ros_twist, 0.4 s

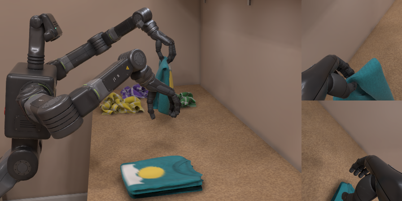R 485 -329 183, 0 0 -100, 98 18 0, 52, tips 15 13 124, 21 80 125, 4 80 125, -13 81 122, -27 83 110. L 602 96 291, -1 0 -100, -89 45 0, 4, tips 13 -39 123, 21 -58 126, 4 -58 125, -13 -53 123, -28 -54 109. Base. Camera 213 -1532 576, 18 95 -27, 98 -20 -4

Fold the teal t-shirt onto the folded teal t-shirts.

right_twist: {linear: {x: 0.000, y: 0.000, z: 0.000}, angular: {x: 0.00, y: 0.00, z: 0.00}}
right_gripper: {position: 0.052}
right_thumb: {thumb_x: 0.000, thumb_y: 0.000, thumb_z: 0.000}
right_index: {index_x: 0.000, index_y: 0.000, index_z: 0.000}
right_middle: {middle_x: 0.000, middle_y: 0.000, middle_z: 0.000}
right_ring: {ring_x: 0.000, ring_y: 0.000, ring_z: 0.000}
right_little: {little_x: 0.000, little_y: 0.000, little_z: 0.000}
left_twist: {linear: {x: 0.047, y: -0.001, z: 0.006}, angular: {x: 0.00, y: 0.00, z: 0.50}}
left_gripper: {position: 0.000}
left_thumb: {thumb_x: 0.000, thumb_y: 0.000, thumb_z: 0.000}
left_index: {index_x: 0.000, index_y: 0.000, index_z: 0.000}
left_middle: {middle_x: 0.000, middle_y: 0.000, middle_z: 0.000}
left_ring: {ring_x: 0.000, ring_y: 0.000, ring_z: 0.000}
left_little: {little_x: 0.000, little_y: 0.000, little_z: 0.000}
cmd_vel: {linear: {x: 0.000, y: 0.000}, angular: {z: 0.000}}
